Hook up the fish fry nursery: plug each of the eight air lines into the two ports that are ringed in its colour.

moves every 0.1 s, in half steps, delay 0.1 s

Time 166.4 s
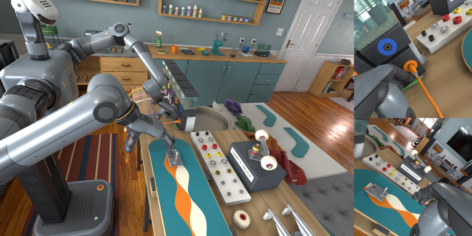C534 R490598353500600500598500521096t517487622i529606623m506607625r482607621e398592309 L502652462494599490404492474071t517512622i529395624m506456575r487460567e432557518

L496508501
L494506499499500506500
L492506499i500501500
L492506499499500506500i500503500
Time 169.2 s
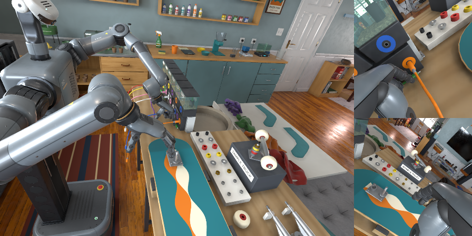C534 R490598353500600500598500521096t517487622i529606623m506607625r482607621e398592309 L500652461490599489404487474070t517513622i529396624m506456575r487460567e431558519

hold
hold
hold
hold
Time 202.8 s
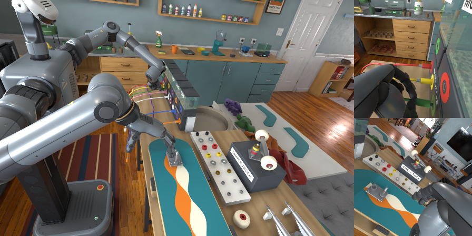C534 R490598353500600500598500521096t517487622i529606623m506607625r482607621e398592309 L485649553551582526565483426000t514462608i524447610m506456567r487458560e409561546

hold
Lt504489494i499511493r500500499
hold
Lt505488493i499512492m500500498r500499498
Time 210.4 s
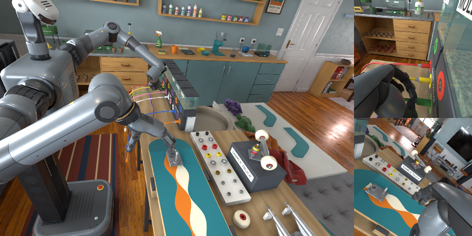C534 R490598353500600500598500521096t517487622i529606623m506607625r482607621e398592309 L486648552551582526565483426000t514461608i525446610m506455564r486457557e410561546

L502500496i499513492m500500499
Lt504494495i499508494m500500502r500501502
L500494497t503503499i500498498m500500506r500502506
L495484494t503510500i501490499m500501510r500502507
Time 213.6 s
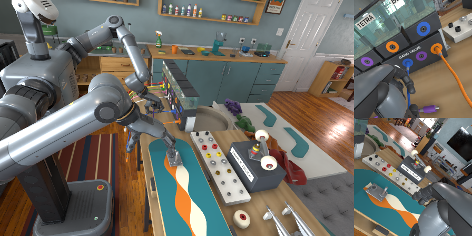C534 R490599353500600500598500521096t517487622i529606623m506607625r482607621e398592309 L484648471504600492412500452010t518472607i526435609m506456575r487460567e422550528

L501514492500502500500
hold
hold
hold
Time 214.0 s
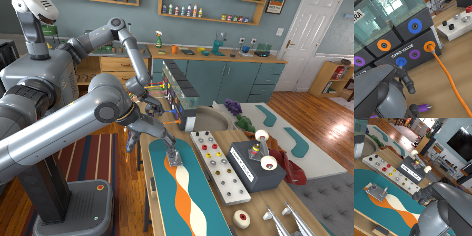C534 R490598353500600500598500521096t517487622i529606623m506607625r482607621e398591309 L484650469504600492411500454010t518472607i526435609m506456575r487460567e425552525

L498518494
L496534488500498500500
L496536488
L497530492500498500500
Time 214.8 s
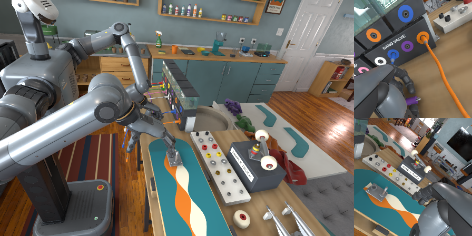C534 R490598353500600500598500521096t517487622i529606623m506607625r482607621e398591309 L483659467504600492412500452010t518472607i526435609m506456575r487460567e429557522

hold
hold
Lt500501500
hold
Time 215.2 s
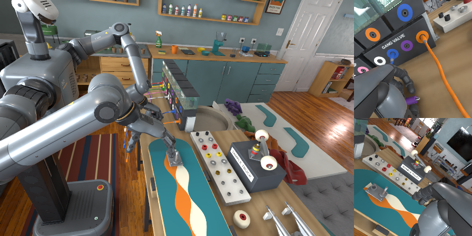C534 R490599353500600500598500521096t517487622i529606623m506607625r482607621e398591309 L483659467504600492412500452009t518471607i526435609m506456575r487460567e430557522

Lm500501500
hold
hold
Lt499500501r500501499
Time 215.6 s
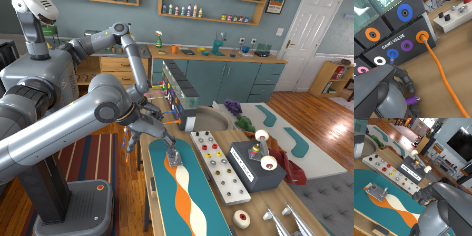C534 R490599353500600500598500521096t517487622i529606623m506607625r482607621e398592309 L484659467504600492412500452010t517472607i526435609m506457575r487460567e430557522

Lt500499500i500502500
Lt500496500i500505500m500499500
Lt500496500r500500501
Li500505500
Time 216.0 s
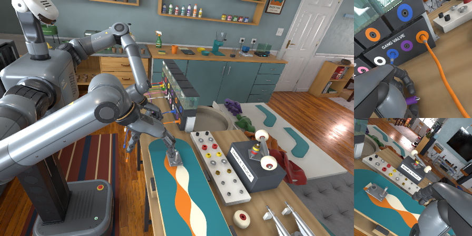C534 R490599353500600500598500521096t517487622i529606623m506607625r482607621e398592309 L483659467504600492412500452006t517470607i525438609m506456575r487460566e430557522

L500504500t500498500i500505500
L500504500i500505500
Lt500502500i500501500
Lt500498499i500503498m500500499r500500499
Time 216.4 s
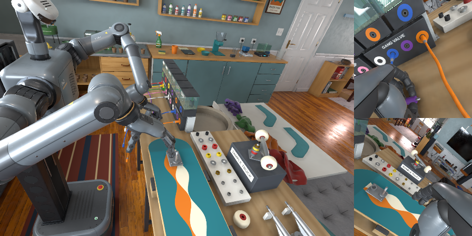C534 R490598353500600500598500521096t517487622i529606623m506607625r482607621e398591309 L483659467504600492412500452002t517468607i525443609m506456575r487460567e430557522

Lt501495498i500505497m500500497r500500497
Lt501493498i500506497
Lm500500497r500500497
Li500506497m500500497r500500497
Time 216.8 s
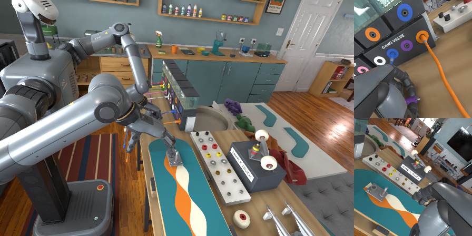C534 R490599353500600500598500521096t517487622i529606623m506607625r482607621e398592309 L483660467504600492412500452001t517468607i525444608m506456572r487460565e430557522

Lm500500497r500500497
Lm500500497r500500497
L499504498t501494498m500500497r500500497
L503504488
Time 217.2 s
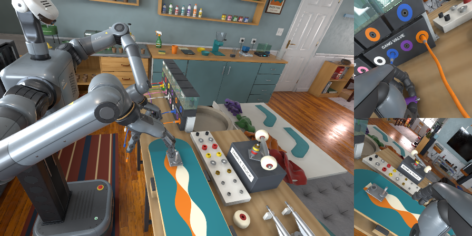C534 R490599353500600500598500521096t517487622i529606623m506607625r482607621e398591309 L483659467504600492412500452001t517467607i525444608m506455569r487460561e430557522

L506502472m500500497r500499497e510496477
L508502465e513498472
L508502465m500500497r500499498e511500476
L504502473
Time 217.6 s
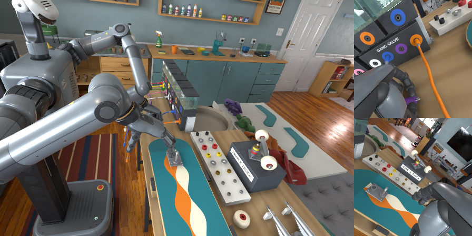C534 R490598353500600500598500521096t517487622i529606623m506607625r482607621e398592309 L485659463504600492412500452001t517467607i525444608m506455566r487459559e432558518

L503502485r500499498
L502502493
hold
hold
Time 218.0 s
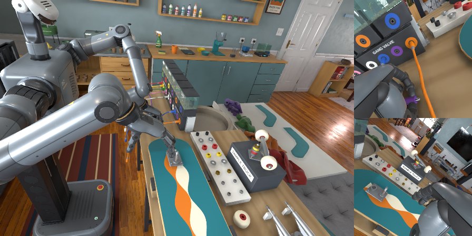C534 R490598353500600500598500521096t517487622i529606623m506607625r482607621e398592309 L485659459504600492412499452001t517467607i525444608m506455564r486457557e433558515

hold
hold
hold
hold
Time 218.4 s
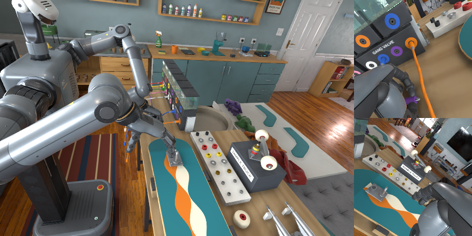C534 R490598353500600500598500521096t517487622i529606623m506607625r482607621e398592309 L485659459504600492412500452001t517467607i525444608m506455564r486457557e433558515

hold
hold
hold
Lt501497499i500502499m500500502r500501502
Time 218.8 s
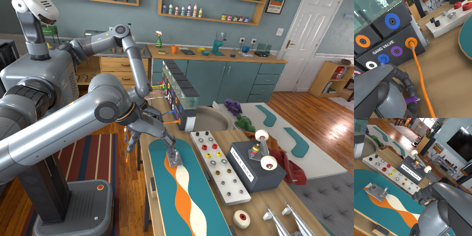C534 R490599353500600500598500521096t517487622i529606623m506607625r482607621e398592309 L485659459504600492412500452001t517467607i525444608m506455564r486457557e433558515

Lt501501500i500497500m500501507r500501505
Lt501503500i501493500m500501508r500502509
Lm500500506r500501509
Li500495500m500500505r500501507
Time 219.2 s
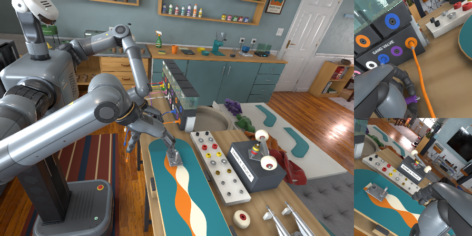C534 R490598353500600500598500521096t517487622i529606623m506607625r482607621e398592309 L485659458504600492412500452004t517469607i525439608m506457571r487460563e433558515

Li500498501r500500505
Lm500500502
L501498502i500501500r500500501
L499484508i500501500r500500498
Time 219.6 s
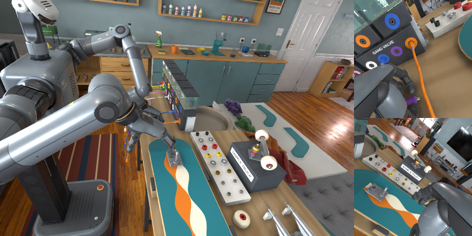C534 R490599353500600500598500521096t517487622i529606623m506607625r482607621e398592309 L485659459504600492412500452007t517470607i525436609m506456575r487460570e433558515

L498470517
L495468529r500500498
L493474536
L496482534
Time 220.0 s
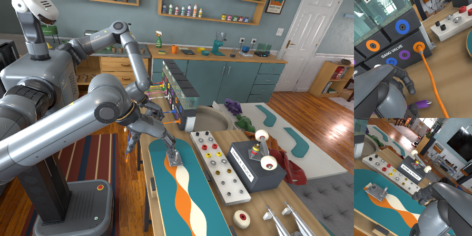C534 R490599353500600500598500521096t517487622i529606623m506607625r482607621e398592309 L485653463504600492412500452007t517470607i525437609m506456575r487460567e430555519

L499490524
L499498511
hold
hold
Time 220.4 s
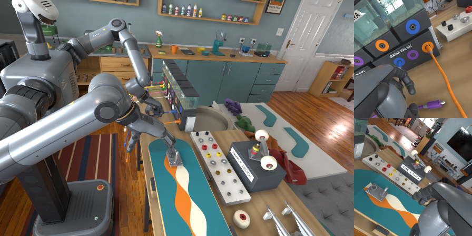C534 R490598353500600500598500521096t517487622i529606623m506607625r482607621e398592309 L485651467504600492412499452007t517470607i525437609m506456575r487460567e426553524

hold
hold
hold
hold
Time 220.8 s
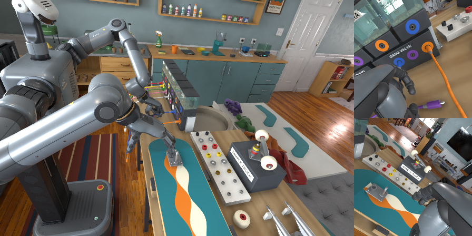C534 R490598353500600500598500521096t517487622i529606623m506607625r482607621e398592309 L485651467504600492412500452007t517470607i525437609m506456575r487460567e426553524

hold
hold
hold
hold
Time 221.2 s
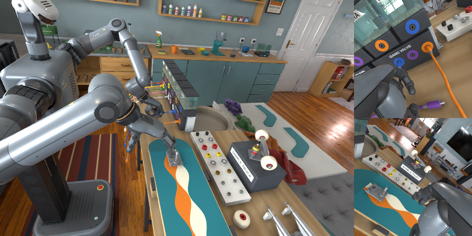C534 R490599353500600500598500521096t517487622i529606623m506607625r482607621e398592309 L485651467504600492412500452007t517470607i525437609m506456575r487460567e426553524

hold
hold
hold
hold
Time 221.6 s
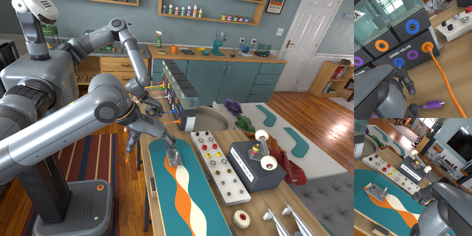C534 R490599353500600500598500521096t517487622i529606623m506607625r482607621e398592309 L485651467504600492412500452007t517470607i525437609m506456575r487460567e426553524

hold
hold
hold
hold
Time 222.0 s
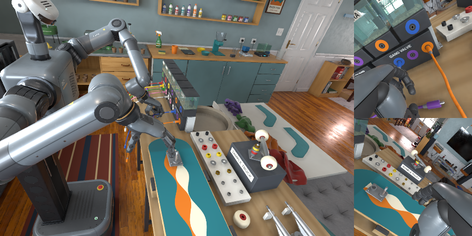C534 R490599353500600500598500521096t517487622i529606623m506607625r482607621e398592309 L485651467504600492412500452007t517470607i525437609m506456575r487460567e426553524

hold
hold
hold
hold
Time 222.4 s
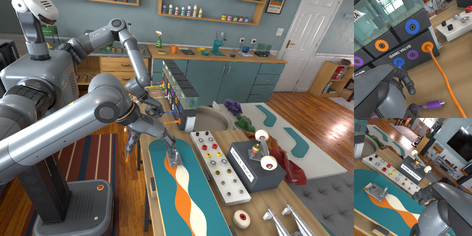C534 R490599353500600500598500521096t517487622i529606623m506607625r482607621e398592309 L485651467504600492412500452007t517470607i525437609m506456575r487460567e426553524

hold
hold
hold
hold
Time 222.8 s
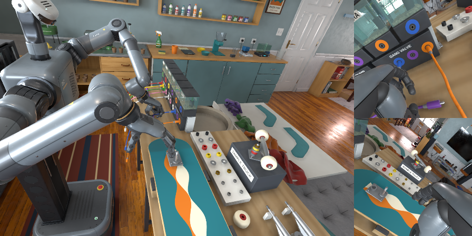C534 R490599353500600500598500521096t517487622i529606623m506607625r482607621e398592309 L485651467504600492412500452007t517470607i525437609m506456575r487460567e426553524

hold
hold
hold
L499518493500498500500
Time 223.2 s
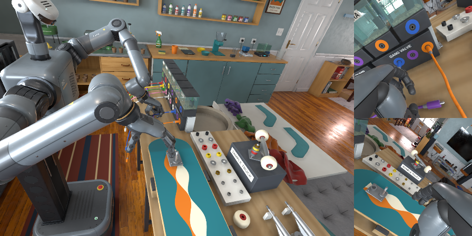C534 R490599353500600500598500521096t517487622i529606623m506607625r482607621e398592309 L485651467504600492412500452007t517470607i525437609m506456575r487460567e426553524

L499532486
L499536486500498500500
L500530490500498500500
L500524497
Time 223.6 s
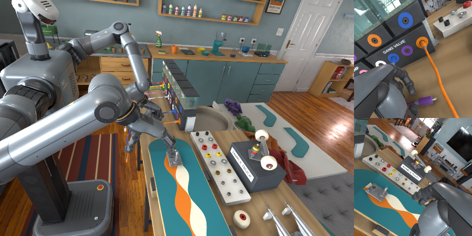C534 R490599353500600500598500521096t517487622i529606623m506607625r482607621e398592309 L484657465504600492413499451007t517470607i525437609m506456575r487460567e430556521

L500520500
L498514501
L497508500
Lr500500499
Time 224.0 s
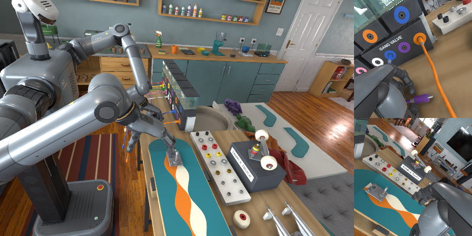C534 R490598353500600500598500521096t517487622i529606623m506607625r482607621e398592309 L485659465504600492413500451007t517470607i525437609m506456575r487460567e431558519

Lt500500501
L500506500
hold
hold
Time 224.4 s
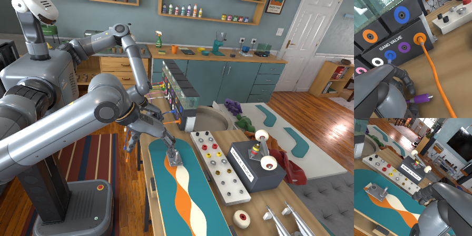C534 R490598353500600500598500521096t517487622i529606623m506607625r482607621e398592309 L485659465504600492413500451007t517470607i525437609m506456575r487460566e431558519

hold
Lt499501501
hold
hold
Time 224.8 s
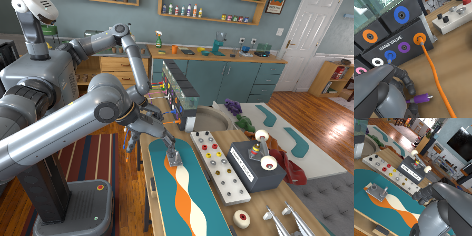C534 R490598353500600500598500521096t517487622i529606623m506607625r482607621e398592309 L485659465504600492413500451007t517470607i525437609m506456575r487460566e431558519

hold
Lt500498501i500503500
Lt500496500i499505500
hold
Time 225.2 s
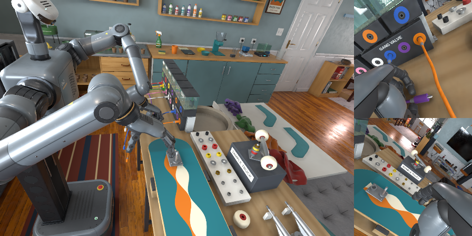C534 R490598353500600500598500521096t517487622i529606623m506607625r482607621e398592309 L485659464504600492413500451005t517469607i525439609m506456575r487460566e431558519

Lt500497500i499505500
Lt500498500i499505500
Lt500498500i499505500
Lt500497500i500501500
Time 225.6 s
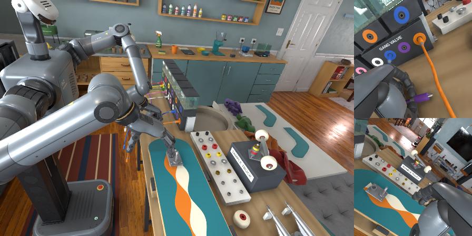C534 R490598353500600500598500521096t517487622i529606623m506607625r482607621e398592309 L485659465504600492413500451000t517466607i525445609m506456575r487460566e431558519

Lt500501500i500501499
Lt501496498i500505497m500500498r500500499
Lt501492496i499510495m500500497r500500497
L498504501t502489496i499511494m500500497
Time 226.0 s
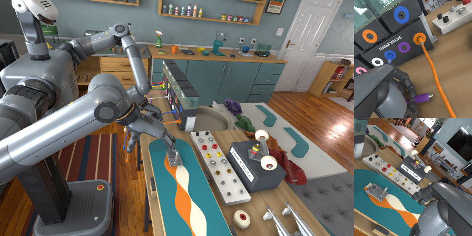C534 R490599353500600500598500521096t517487622i529606623m506607625r482607621e398592309 L485660465504600492413500451000t517465607i525446608m506456574r487460566e431558519

L498490501t502489496m500500497r500500497
L497472500i499510494m500500497r500500497
L499452498t502489495m500500497r500500497
L500442500t502492497i500507496m500500497r500500497e475462510
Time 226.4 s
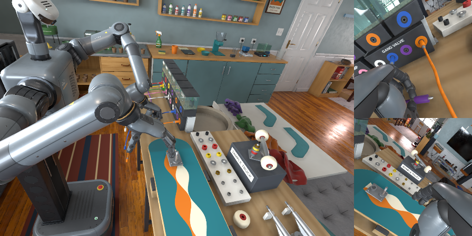C534 R490599353500600500598500521096t517487622i529606623m506607625r482607621e398592309 L484655465504600492413499451000t517464607i524448608m506456570r487460562e430556520

L500448500t502494498i500506497m500500497r500500497
L500464500t502495499i500505498m500500497
L501482502t502495498m500500497r500499498
Lm500500497r500499498
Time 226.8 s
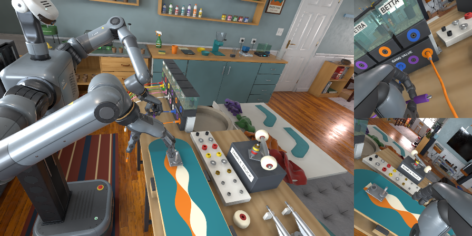C534 R490598353500600500598500521096t517487622i529606623m506607625r482607621e398592309 L484645465504600492413500451000t516465608i524447609m506456566r487460559e426551522

L500502500t502494498i500506497m500499498
Lt502493497i500507496r500499499
Lt502492496i499508495r500498499
Lt502491496i499509495
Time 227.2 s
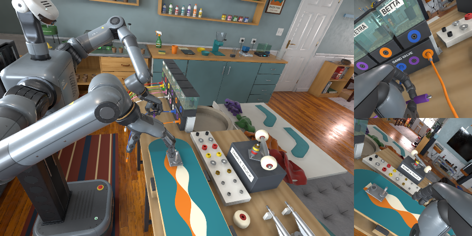C534 R490599353500600500598500521096t517487622i529606623m506607625r482607621e398592309 L485645465504600492413500451000t516465608i524448609m506455564r487458557e425550522

Lt502490495i499510494
Lt503489495i499510493
Lt503487494i499511492
hold
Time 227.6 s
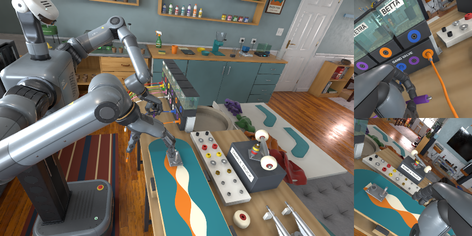C534 R490599353500600500598500521096t517487622i529606623m506607625r482607621e398592309 L485645465504600492413499451000t516464607i524448609m506455564r486457556e426550522

L504482489494492502500
L512444467479476506500
L517410454468468508500
L514394456467474503500
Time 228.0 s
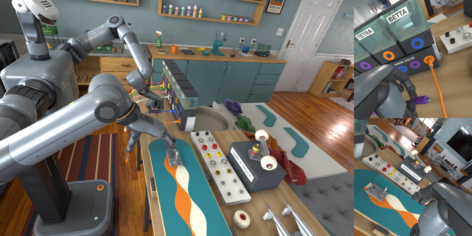C534 R490599353500600500598500521096t517487622i529606623m506607625r482607621e398592309 L486637460502598482419492441000t515463607i524448609m506455564r486457556e425549522

L510388467468480498500
L507386474469484494500e466472519
L504386479472486494500e464470516
L501384482472488494500e464474516
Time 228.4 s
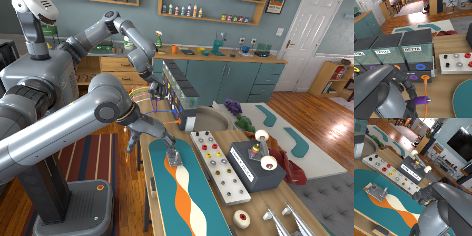C534 R490598353500600500598500521096t517487622i529606623m506607625r482607621e398591309 L489615452507593463428479434000t515463607i524448609m506455564r486457556e420545526

L499384486474488493500
L494382489477486493500
L492382493478484495500
L490382497479484496500
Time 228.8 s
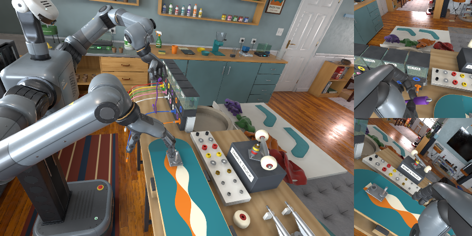C534 R490599353500600500598500521096t517487622i529606623m506607625r482607621e398592309 L488585448518582445434468431000t515463607i524448609m506455564r486457556e412540529

L490382497479484496500e473474498
L489384496479484496500e474472493
L485386497479484496500e477474490
L478392495479482496500e479476486
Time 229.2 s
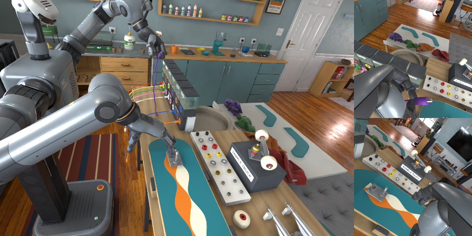C534 R490599353500600500598500521096t517487622i529606623m506607625r482607621e398591309 L487558447527572436442459429000t515463607i524448609m506455564r486457556e407535529

L467404490480476498500t504492497i500508495e476472483
L449424487484470500500t503495498i499506497m500500501r500501502e473466478
L431450483488464502500t503497499i500504498m500501503r500502503e467464478
L415478480491458505500m500501504r500502504e466464476
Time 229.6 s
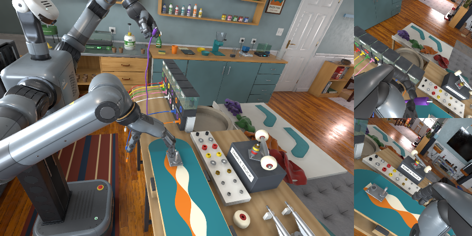C534 R490598353500600500598500521096t517487622i529606623m506607625r482607621e398591309 L478538445541563434456450425000t515463607i524448609m506455564r486457557e401529526

L411506481493456508500e467468475
L420534487497454510500t503495498i500506497m500500503r500500502
L441562493500456510500t503494498
L466586499505458509500t503494497i499507496m500500501
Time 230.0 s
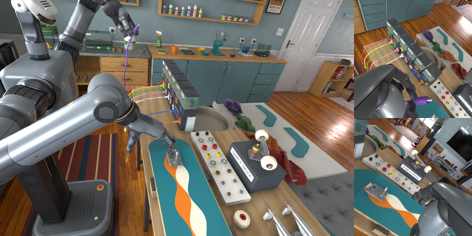C534 R490598353500600500598500521096t517487622i529606623m506607625r482607621e398592309 L462539442556562446482445418000t515464608i524448610m506456568r487459560e394522522

L485606504505462509500t503493497m500500499
L496616508505464509500t503492497i499508495r500500499e517496474
L502622512506464508500e524496469
L503622513506464508500t503491496i499509494m500500499e534500463
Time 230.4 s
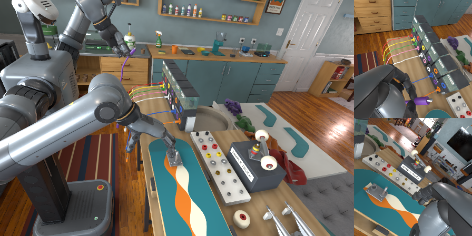C534 R490599353500600500598500521096t517487622i529606623m506607625r482607621e398592309 L458564444566568469514449415000t515463608i524449610m506456568r487459560e396521517

L506622513507466509500e543506461
L511618514509470508500t504490495i499510493m500499498r500499498e548512457
L520616515510474510500e554518455
L528610516513478510500t504489494i499511492m500499498e555524454
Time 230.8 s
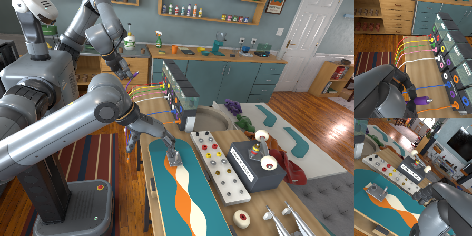C534 R490598353500600500598500521096t517487622i529606623m506607625r482607621e398592309 L460590448567573491537456418000t515463608i524449610m506456566r487458559e405522508

L536602517513482510500t503491496i499509494e555530454
L545598518516488510500t503494498i499506496
L549596520517490512500t503496499i500505497m500501502r500501502
L550594521517492512500
